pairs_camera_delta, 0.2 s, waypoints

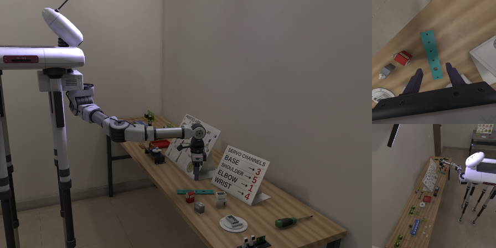R 49 249 1539, -3 96 27, -5 -27 96, 58. Base. Camera 741, 3 -96 -27

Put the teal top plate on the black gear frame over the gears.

position x=+0 y=+8 z=+2 rotation rx=+0.0 ry=+0.0 rz=-0.2
